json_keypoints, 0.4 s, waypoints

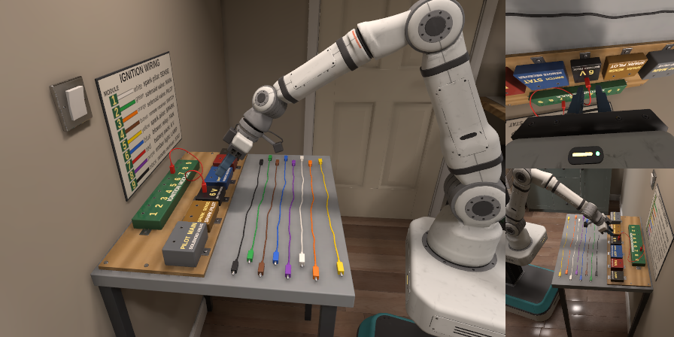R 669 111 951, 52 31 -79, -35 93 13, 22. Base. Camera 279 785 1350, 36 -81 -46, -92 -39 -4
{"arm": {"points": [606.4, 73.5, 1046.1, 676.8, 91.5, 948.3, 662.1, 130.0, 953.6]}, "base": [0.0, 0.0, 0.000]}

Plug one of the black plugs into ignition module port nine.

{"arm": {"points": [593.4, 87.8, 1101.6, 625.6, 108.3, 985.9, 626.0, 147.2, 1000.4]}}
